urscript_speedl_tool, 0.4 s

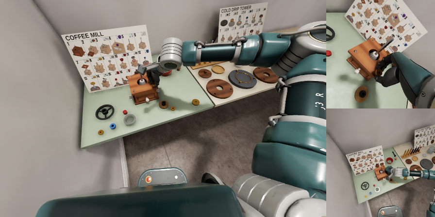R -45 391 405, 0 100 -1, -56 0 83, 16, tips 16 30 124, 24 61 125, 7 62 125, -10 43 56, -22 42 51. Base. Camera 514, 0 84 54, 100 0 0

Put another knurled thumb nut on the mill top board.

speedl(in_tool([0.001, -0.001, 0.004, 0.00, 0.01, 0.99]), a=5)
rq_move(252)
set_thumb([0.000, 0.000, 0.000])
set_index([0.000, 0.000, 0.000])
set_middle([0.000, 0.000, 0.000])
set_ring([0.000, 0.000, 0.000])
set_little([0.000, 0.000, 0.000])
set_base([0.000, 0.000, 0.000])
